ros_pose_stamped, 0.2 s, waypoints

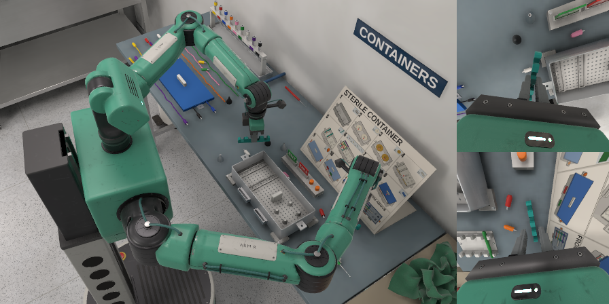R 713 -221 67, 1 0 -100, 93 38 1, 26. L 515 136 113, 0 0 -100, -26 -97 0, 11. Base. Camera 83 -794 1274, 21 60 -77, 94 -34 0
right_pose: {position: {x: 0.7131, y: -0.2210, z: 0.0673}, orientation: {x: 0.558, y: 0.830, z: 0.000, w: 0.004}}
right_gripper: {position: 0.0258}
left_pose: {position: {x: 0.5148, y: 0.1360, z: 0.1128}, orientation: {x: -0.992, y: 0.130, z: 0.002, w: 0.001}}
left_gripper: {position: 0.0109}
base: {forward: 0.0000, left: 0.0000, turn_left: 0.000}

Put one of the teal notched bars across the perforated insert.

right_pose: {position: {x: 0.7132, y: -0.2209, z: 0.0673}, orientation: {x: 0.558, y: 0.830, z: 0.000, w: 0.004}}
left_pose: {position: {x: 0.5012, y: 0.1030, z: 0.1121}, orientation: {x: -1.000, y: 0.028, z: 0.002, w: 0.001}}
left_gripper: {position: 0.0000}
base: {forward: 0.0000, left: -0.0002, turn_left: 0.000}
